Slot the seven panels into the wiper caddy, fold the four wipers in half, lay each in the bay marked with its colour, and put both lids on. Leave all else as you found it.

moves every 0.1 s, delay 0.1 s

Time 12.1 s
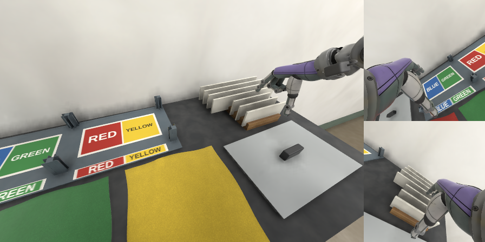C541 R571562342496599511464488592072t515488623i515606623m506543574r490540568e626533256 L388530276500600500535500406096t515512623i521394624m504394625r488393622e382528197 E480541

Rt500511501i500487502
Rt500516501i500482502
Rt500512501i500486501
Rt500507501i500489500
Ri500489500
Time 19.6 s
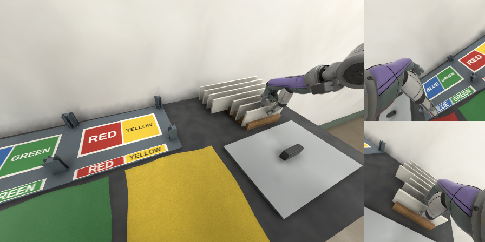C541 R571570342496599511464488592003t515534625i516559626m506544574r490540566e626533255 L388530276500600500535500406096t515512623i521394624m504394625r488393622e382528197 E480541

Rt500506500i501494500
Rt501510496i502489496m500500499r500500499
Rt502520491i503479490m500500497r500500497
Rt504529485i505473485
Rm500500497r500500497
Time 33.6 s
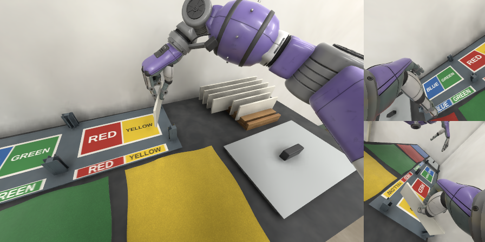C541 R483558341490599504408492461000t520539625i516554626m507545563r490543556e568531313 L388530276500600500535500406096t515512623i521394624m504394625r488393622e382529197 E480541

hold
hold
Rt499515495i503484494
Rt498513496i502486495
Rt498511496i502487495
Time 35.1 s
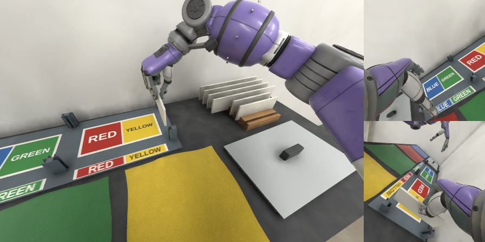C541 R483558341489599504408491461000t516538625i516554626m507545563r490543556e569531313 L388530276500600500535500406096t515512623i521394624m504394625r488393622e382529197 E480541

hold
Rr500499500
hold
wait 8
Rt499509497
hold
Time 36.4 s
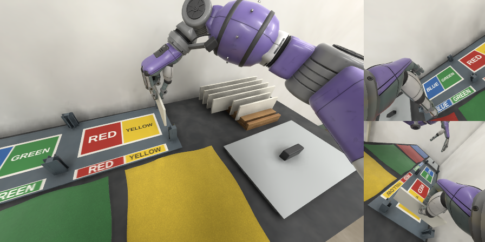C541 R483558341489599504408491461000t516538625i516554626m507545564r490542557e569531313 L388530276500600500535500406096t515512623i521394624m504394625r488393622e382529197 E480541

hold
hold
hold
Rt500503499i500501500
hold
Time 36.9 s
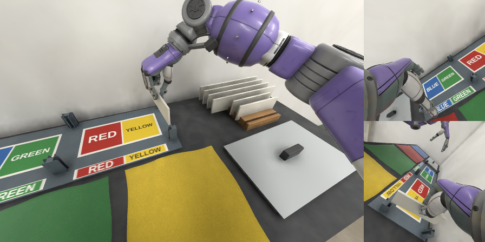C541 R483558341489599504408491461000t515538625i516554626m507545564r490542557e569531313 L388530276500600500535500406096t515512623i521394624m504394625r488393622e382529197 E480541

hold
hold
Rt500502500
hold
hold
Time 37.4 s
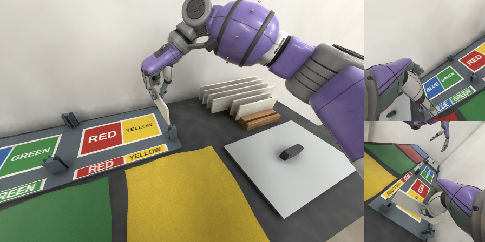C541 R483558341489599504408491461000t515538625i516557626m507545564r490542557e569531313 L388530276500600500535500406096t515512623i521394624m504394625r488393622e382529197 E480541

hold
hold
hold
hold
hold
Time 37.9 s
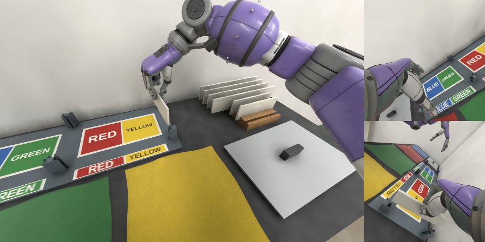C541 R483558341489599504408491461000t515538625i516557626m507545564r490542557e569531313 L388530276500600500535500406096t515512623i521394624m504394625r488393622e382529197 E480541

hold
hold
hold
hold
hold
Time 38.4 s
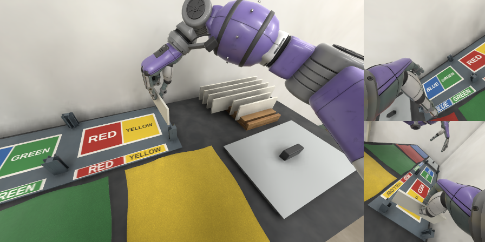C541 R483558341489599504408491461000t515538625i516557626m507545564r490542557e569531313 L388530276500600500535500406096t515512623i521394624m504394625r488393622e382529197 E480541

hold
hold
hold
hold
hold
hold
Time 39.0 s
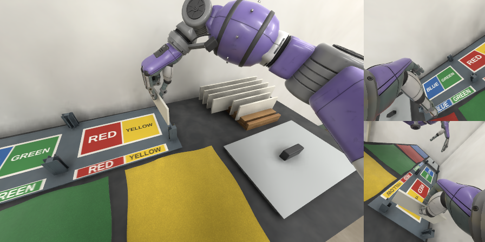C541 R483558341489599504408491461000t515538625i516557626m507545564r490542557e569531313 L388530276500600500535500406096t515512623i521394624m504394625r488393622e382529197 E480541

hold
hold
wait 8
Ri500499500
hold
Ri501500500
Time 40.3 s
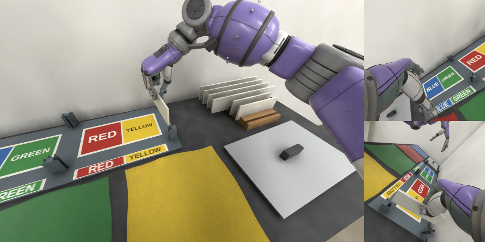C541 R483558341489599504408491461000t515538625i516557627m507545564r490542557e569531313 L388530276500600500535500406096t515512623i521394624m504394625r488393622e382529197 E480541

hold
Rt500502499
hold
hold
hold
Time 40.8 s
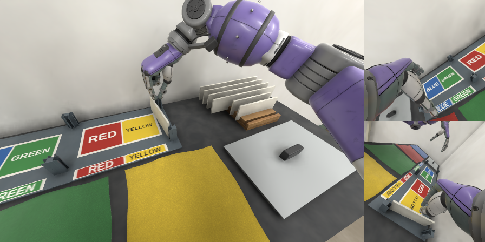C541 R483558341489599504408491461000t515540624i517557627m507545564r490542557e569531313 L388530276500600500535500406096t515512623i521394624m504394625r488393622e382529197 E480541

Rt502511496i503498499
Ri503497499
Ri503497499
Ri502495498
hold
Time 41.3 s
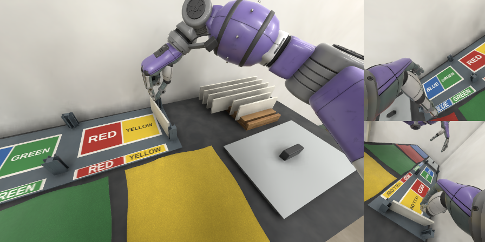C541 R483558341489599504408491461000t516546622i520557626m507545564r490542557e569531313 L388530276500600500535500406096t515512623i521394624m504394625r488393622e382529197 E480541

Ri500494498
Ri499493497
hold
hold
Ri499492497
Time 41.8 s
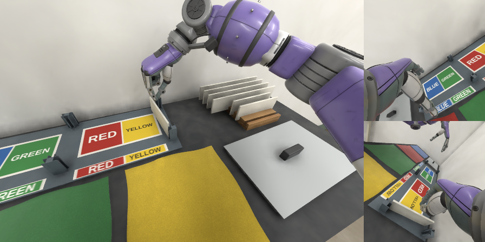C541 R483558341489599504408491461000t516546622i521556625m507545564r490542557e569531313 L388530276500600500535500406096t515512623i521394624m504394625r488393622e382529197 E480541

hold
hold
hold
hold
hold
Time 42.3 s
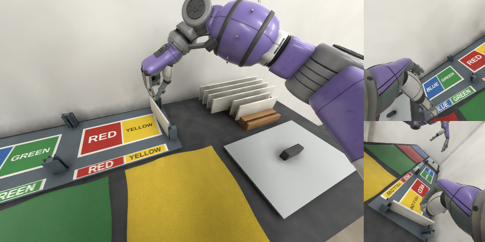C541 R483558341489599504408491461000t516546622i521556625m507545564r490542557e569531313 L388530276500600500535500406096t515512623i521394624m504394625r488393622e382529197 E480541

hold
hold
hold
hold
hold
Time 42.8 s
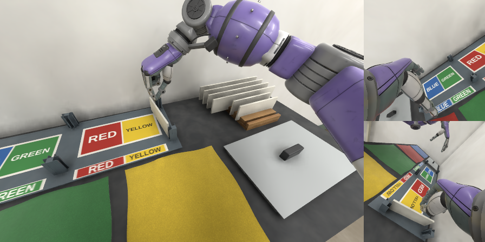C541 R483558341489599504408491461000t516546622i521556625m507545564r490542557e569531313 L388530276500600500535500406096t515512623i521394624m504394625r488393622e382529197 E480541

hold
Ri500493497
Rt500501500i500498499m500499502
Rt499484504i501514503m499496516r500496509
Rt498463505i501534503m498510544r500499537
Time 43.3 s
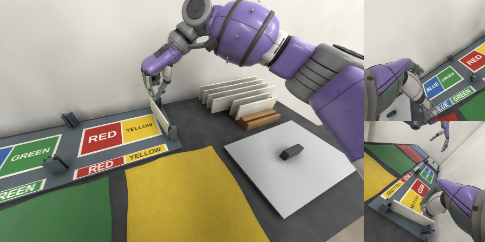C541 R483558341489599504408491461000t516546622i521556625m507545564r490542557e569531313 L388530276500600500535500406096t515512623i521394624m504394625r488393622e382529197 E480541

Rt499452502i500542500m498550556r498534562
Rt500458497i499528498m498563541r496563552
Ri499518496r497559525
Rt500489497r500531502
Rm500507499r501514498
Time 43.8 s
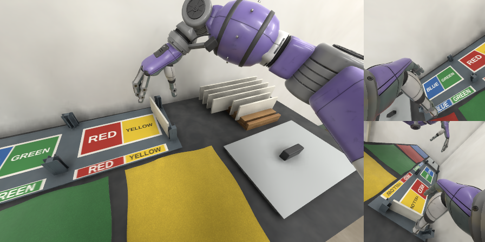C541 R483558341489599504408491461093t515492624i521601626m504599626r487593623e569531313 L388530276500600500535500406096t515512623i521394624m504394625r488393622e382529197 E480541

hold
Rt500499500
Rt500508502i500496501m500496500r500495500
R500501500t500514501i500490500m500490500r500488500
R500501500500499500500i500490500m500488500r500488500
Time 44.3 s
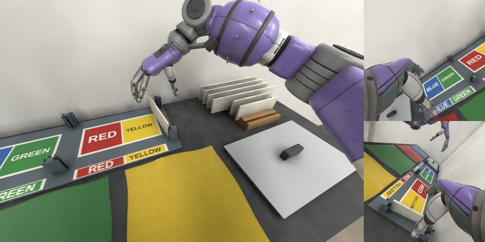C541 R483558341489599504408491461096t515489623i521602625m504605625r488605622e569531313 L388530276500600500535500406096t515512623i521394624m504394625r488393622e382529197 E480541

R499502500t500509500i500493499m500488500r500489500
R499502500i500492499m500488500r500488500
R499503500499499499500i500489500m500488500r500488500
Rt500502498i500488500m500488500r500488500
R499503501499499499500t500508499i500488500m500488500r500488500
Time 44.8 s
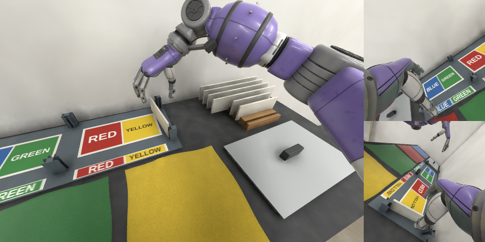C541 R483558341489599504409492460066t515504625i521585625m504585625r488584622e568531313 L388530276500600500535500406096t515512623i521394624m504394625r488393622e382529197 E480541

R499503501499499500500t500511500i500488500m500488500r500488500
R499503500499498500500t500512500i500489500m500489500r500495500
R499503500t500511500i500495500m500495500r500495500
R499503500499499499500t500511500i500497500m500497500
R499503501499499499500t500501500i500497500m500498500
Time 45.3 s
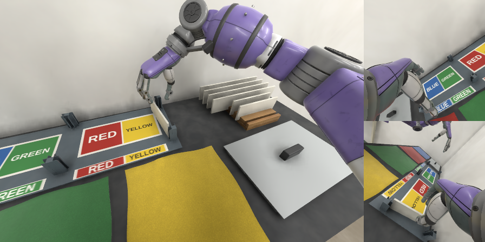C541 R483560341490599502410491458035t515518624i521568625m504568625r488570622e566532314 L388530276500600500535500406096t515512623i521394624m504394625r488393622e382529197 E480541

R499503501t501510498i500492498m500495499
R500503501499499500500t500503500i500499500m500499500
R500503500499498500500t501507499i500498499m500499499
R499503500t500500501i500504501m500502500
R499503500499499499500
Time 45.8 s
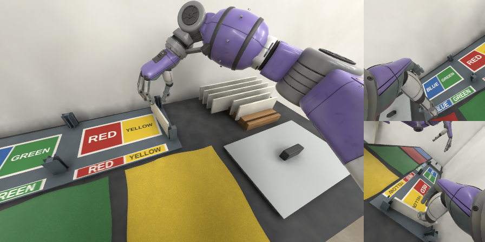C541 R482561341491600500410491456023t515527624i521564625m504565625r488568622e565533314 L388530276500600500535500406096t515512623i521394624m504394625r488393622e382529197 E480541

R499503501499499499500
R499503501
R499503501499499500500
R499503500499498500500
R499503500
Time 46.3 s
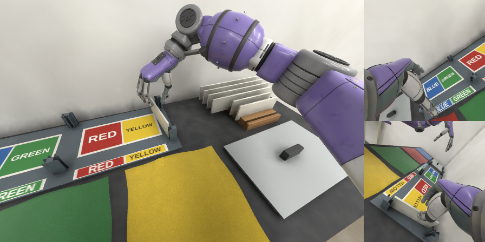C541 R482563341491600498411492455025t515527625i521567625m504567625r488568622e563533314 L388530276500600500535500406096t515512623i521394624m504394625r488393622e382529197 E480541

R499503501499499499500
R500503501
R499502500
R500502500500499500500
hold
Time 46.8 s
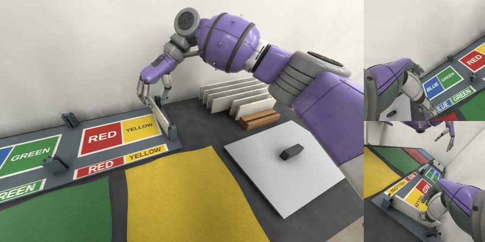C541 R481565342492600496412492453025t515527625i521567625m504567625r488568622e561534315 L388530276500600500535500406096t515512623i521394624m504394625r488393622e382529197 E480541

R500501500
hold
hold
R500502501
R500505501
R500509500
